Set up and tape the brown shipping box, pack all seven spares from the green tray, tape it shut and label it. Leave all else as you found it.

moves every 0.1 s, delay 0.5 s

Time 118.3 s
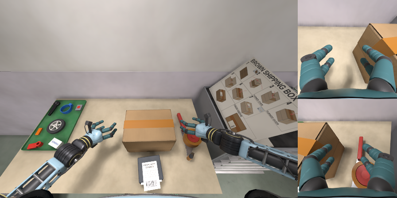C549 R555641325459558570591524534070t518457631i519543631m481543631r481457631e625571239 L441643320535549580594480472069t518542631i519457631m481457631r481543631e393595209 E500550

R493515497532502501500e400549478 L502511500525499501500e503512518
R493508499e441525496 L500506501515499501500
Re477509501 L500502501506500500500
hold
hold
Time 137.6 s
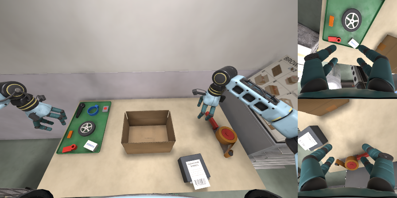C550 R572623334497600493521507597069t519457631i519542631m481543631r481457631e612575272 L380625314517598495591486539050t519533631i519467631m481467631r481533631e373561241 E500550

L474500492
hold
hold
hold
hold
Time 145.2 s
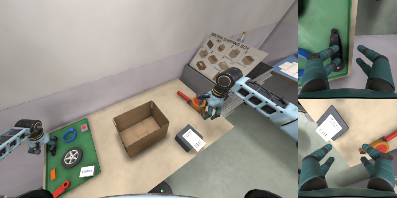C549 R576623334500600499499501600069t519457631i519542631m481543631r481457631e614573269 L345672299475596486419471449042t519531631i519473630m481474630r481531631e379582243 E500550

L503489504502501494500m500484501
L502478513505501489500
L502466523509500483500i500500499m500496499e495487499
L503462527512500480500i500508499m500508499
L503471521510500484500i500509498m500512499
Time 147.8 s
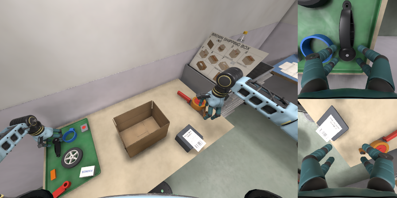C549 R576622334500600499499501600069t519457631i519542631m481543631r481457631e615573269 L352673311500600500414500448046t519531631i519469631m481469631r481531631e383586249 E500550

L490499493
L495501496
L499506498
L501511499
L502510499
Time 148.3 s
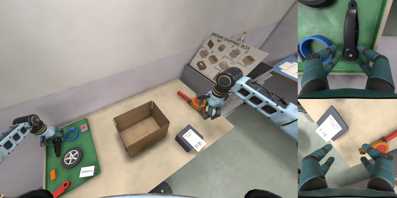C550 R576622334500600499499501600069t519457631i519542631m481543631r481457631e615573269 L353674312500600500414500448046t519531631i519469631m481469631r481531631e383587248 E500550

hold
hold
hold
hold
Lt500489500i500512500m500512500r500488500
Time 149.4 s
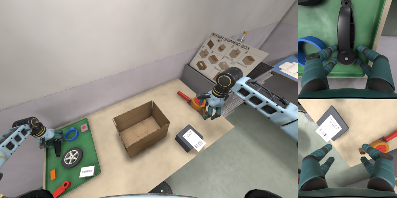C550 R576622334500600499499501600069t519457631i519542631m481543631r481457631e615573269 L351677311500600500414500448042t519529631i519470631m481471631r481529631e384588250 E500550

Lt500478489m500542475r500454472
L500492499t499481492r500454472
L500479499t498480491m500539476r500458473
L506460500500504500500t498482492i500533481m500537479r500461477
L518442500500513500500t498487496i500526487m500530486r500467484
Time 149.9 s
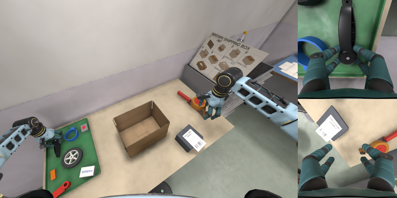C550 R576622334500600499499501600069t519457631i519542631m481543631r481457631e615573269 L351677311500600500414500448023t519519629i519480630m481477631r481527632e384588250 E500550

L534433501500524500500t498484494i500530484m500534482r500463480
L549432501500534499500t498481492i500534480m500538478r500460476
L563438502499543499500t498479490i500536478m500540476r500457473
L572445503499550499500r500458474
L578451503499555499500m500539477
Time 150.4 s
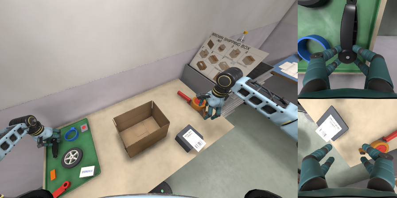C550 R576622334500600499499501600069t519457631i519542631m481543631r481457631e615573268 L352671310500600500414500449020t520518628i519481629m481478630r481524631e382585247 E500550

L581455502499557498500t498480491
L582458502499559498500
L582460503499559499500
L582466504500560499500
L583473504500560499500
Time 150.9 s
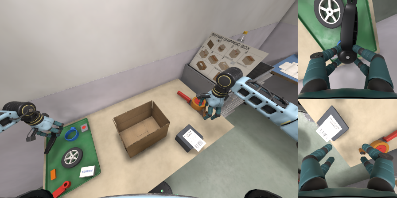C549 R576622334500600499499501600069t519457631i519542631m481543631r481457631e615573269 L372644313499600501400499497020t520518628i519481629m481478630r481524631e373563240 E500550

L584481505500560499500
L585486505500560500500e531529553
L585491505500559500500e532513557
L584494504500559500500e534503558
L583497503500559499500e539498557
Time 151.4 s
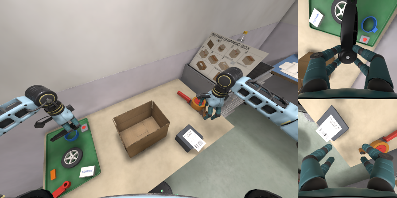C549 R576622334500600499499501600069t519457631i519542631m481543631r481457631e615573269 L407627314499600500432500574021t520518628i519481629m481478630r481523631e375570245 E500550

L582498503500559499500e543493556
L581501503500556499500e549493552
L579504503500551499500
L573512502500538498500i501536478m501539477r501458473
L562524500501522498500
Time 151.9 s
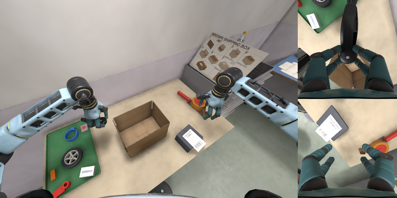C550 R576623334500600499499501600069t519457631i519542631m481543631r481457631e615573268 L443622317499600500515501599021t520518628i519481629m481478630r481523631e388582267 E500550

L545540496
L525554491
L510564487
L502569486t498480492i501536478m501539477r501458473
L500569486i501536478m501540477r501458473
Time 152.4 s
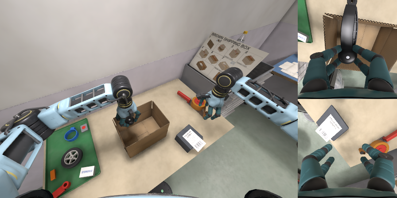C550 R576623334500600499499501600069t519457631i519542631m481543631r481457631e615573268 L477623319498600499581502558021t520518628i519481630m481478630r481523631e409581288 E500550

L500567487i501536478m501539477r501458473
L500561490i501536478m501539477r501458473
L499554494i501536478m501539477r501458473
L498544496i501536478m501539477r501458473
L498535498i502536478m502539477r501458473
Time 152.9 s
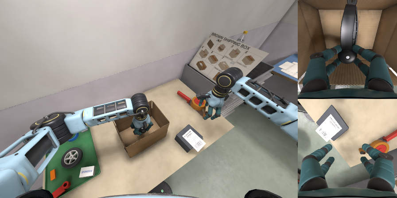C550 R576622334500600499499501600069t519457631i519542631m481543631r481457631e615573268 L489645316499600500586501551021t520518628i519481630m481478630r481523631e419589288 E500550

L498524498i502536478m502539477r501458473
L499513499i502536478m502539477r502458473
Li502536478m502539477r502458473
Lt498485495i502529485m502533484r502464480
Lt498489497i502524489m502528488r502468484
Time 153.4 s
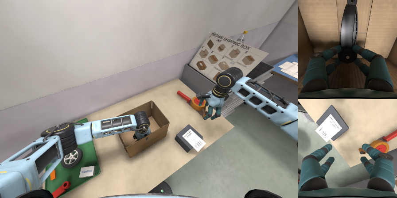C550 R576623334500600499499501600069t519457631i519542631m481543631r481457631e615573268 L490670313499600500586501551021t520518628i519481630m481478630r481523631e422597283 E500550

Li502524488m502528487r502468483
Lt499492498i502519492m502522492r502475489
Lt500497499i501507498m501508498r501491497
Lt500501500i500499500m500499500r500501500
Lt500503500i500497500m500497500r500503500
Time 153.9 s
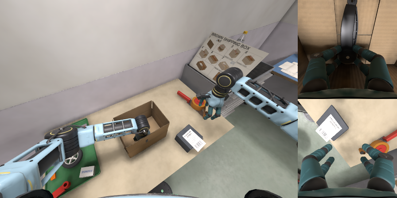C550 R576623334500600499499501600069t519457631i519542631m481543631r481457631e615573268 L490677313500600500585500552021t520518628i519481630m481478630r481523631e424599282 E500550

Lt500505501i500495500m500496500r500504500
Lt499510502i500490501m500493500r500506500
Lt499512502i500488501m500492500
Lt498508502i500492501m500495500r500503500
Lt499503501i500497500m500498500
hold
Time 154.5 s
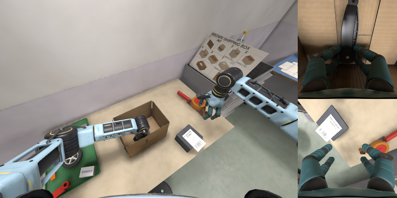C550 R576623334500600499499501600069t519457631i519542631m481543631r481457631e615573268 L490677313500600500585500552026t520521628i519479630m481475631r481527631e423599282 E500550

L499497499t500499500
L499486499
L498471501
L494455511
L489442521
L491430520
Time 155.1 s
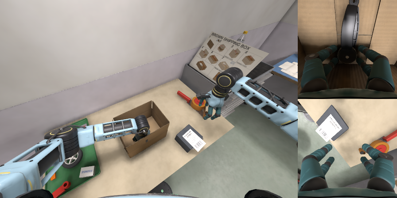C550 R576623334500600499499501600069t519457631i519542631m481543631r481457631e615573268 L490677313500600500585500552047t519532631i519468631m481468631r481531631e424599282 E500550

L496421513
L502416505
L500416500
L479428493499499501500e483478505
L453444486499496501500e459476492
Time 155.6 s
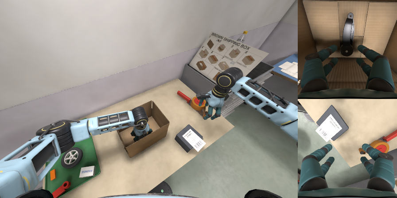C550 R576623334500600499499501600069t519457631i519542631m481543631r481457631e615573268 L488661317500600501585499552047t519531631i519469631m481468631r481532631e420594284 E500550

L429467479499485501500e438477474
L416485476499473500500e429478458
L410495481498463500500
L408499489498460500500
L408500494498460501500
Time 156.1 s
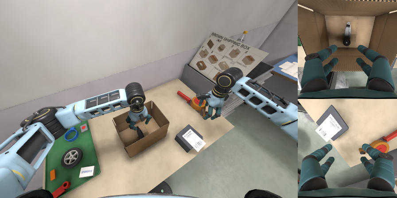C550 R575623334500600499499501600069t519457631i519542631m481543631r481457631e614573268 L484627318500600501585499553047t519531631i519469631m481468631r481532631e415583290 E500550

L408503494499461501500
L411512488499463501500
L415523482499466501500
L420534475500468501500
L425541470500469501500
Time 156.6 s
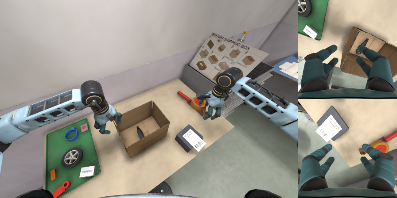C550 R576622334500600499499501600069t519457631i519542631m481543631r481457631e615573268 L449621312501600501555499584047t519531631i519469631m481468631r481532631e388573272 E500550

L430546466500470501500
L436551463500470501500
L445559462500472501500
L456563465500476501500
L472547475500485501500
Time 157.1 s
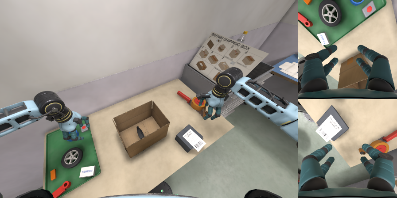C550 R576623334500600499499501600069t519457631i519542631m481543631r481457631e615573269 L413630305501600500505500600047t519531631i519469631m481468631r481532631e373558244 E500550

L487525486
L497507495
L501500498500499501500
hold
hold
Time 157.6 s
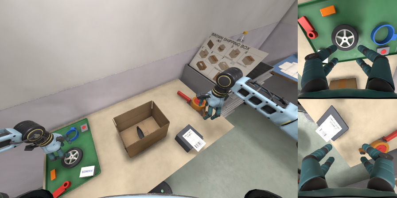C549 R576623334500600499499501600069t519457631i519542631m481543631r481457631e615573269 L388655290501600500464501593047t519531631i519469631m481468631r481532631e372549234 E500550

hold
L501503500t500512500i500488500m500488500r500512500
L501506499t500524500i500476500m500476500r500524500
L501508499t500530501i500469501m500470501r500531501
L501509498i500474500m500475500r500525500
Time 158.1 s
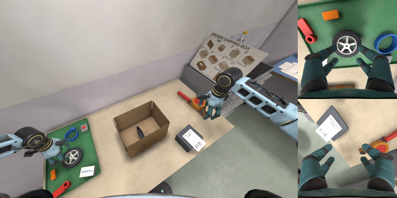C549 R576623334500600499499501600069t519457631i519542631m481543631r481457631e615573269 L386658288500600499460500592047t519531631i519469631m481468631r481532631e372550235 E500550

L501509498t500513499r500515499
L501509498
L501508498
L502508499
L502508499
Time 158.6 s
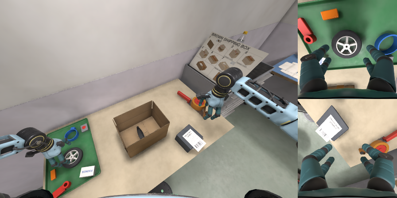C550 R576623334500600499499501600069t519457631i519542631m481543631r481457631e615573269 L386661288500600499460501592097t519558632i519444632m481444632r481556633e372552235 E500550

L501509498
L501509498
L501509498
L501513498
L501518498
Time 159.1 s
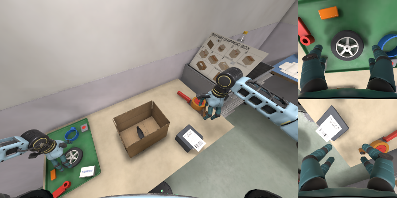C549 R576623334500600499499501600069t519457631i519542631m481543631r481457631e615573269 L387665288500600499460501592112t519566631i519433631m481434631r481565631e372554237 E500550

L501524499
L501525499
L501518499
hold
hold
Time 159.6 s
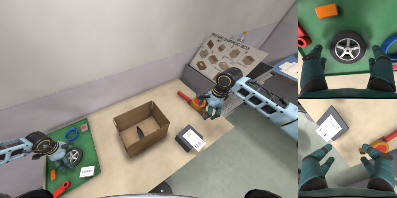C549 R576623334500600499499501600069t519457631i519542631m481543631r481457631e615573269 L387669287500600499460501592112t519566631i519433631m481434631r481565631e372557238 E500550

hold
hold
Lt500488500i500512500m500512500r500489500
hold
Lt500489499i500511499m500511499r500489499
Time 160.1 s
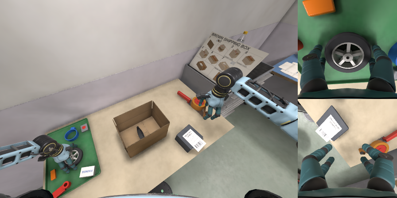C550 R576623334500600499499501600069t519457631i519542631m481543631r481457631e615573269 L387677287500600499460501592112t519566631i519433631m481434631r481565631e373563241 E500550

Lt500497501i500506502m500507502r500494502
Lt500483503i500528504m500529504r500473504
Lt500469502i500549500m500550500r500452500
Lt500464500i500555496m500556495r500445495
Lm500554495r500445495
L500492500
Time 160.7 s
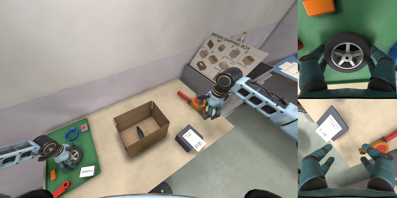C550 R576623334500600499499501600069t519457631i519542631m481543631r481457631e615573269 L387677287500600499460500592100t519557631i519441631m481441631r481558631e373563241 E500550

L500478500
L504460504
L511444512
L522435521500499500500
L532430528
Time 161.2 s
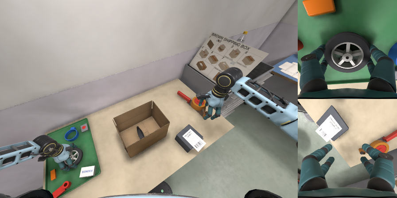C550 R576623334500600499499501600069t519457631i519542631m481543631r481457631e615573269 L387677287500600499460501592096t520556631i519444632m481444632r481557632e373563241 E500550

L542431531500498500500
L550435532500498499500
L558440531500497499500
L565446528
L572453524500498500500e510533544
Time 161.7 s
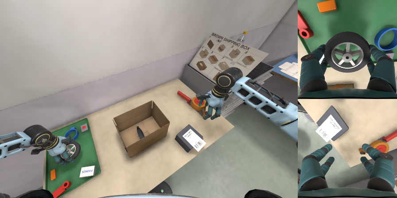C549 R576623334500600499499501600069t519457631i519542631m481543631r481457631e615573269 L391657293499600500460500591095t520556631i519444632m481444632r481557632e372554237 E500550

L577459521500497500500e518535556
L582469517500497500500
L586482511500497500500
L589492511500497499500
L588497515500497499500
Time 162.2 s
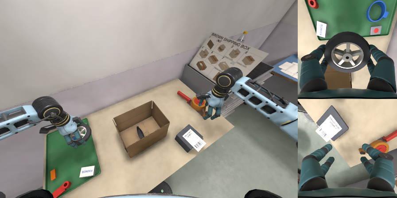C550 R576623334500600499499501600069t519457631i519542631m481543631r481457631e615573269 L414631306500600500457500590095t520555631i519444632m481444632r481557632e373557242 E500550

L587498522500497499500
L586499526500497499500
L584501528501497500500
L581503528501497499500
L573511525
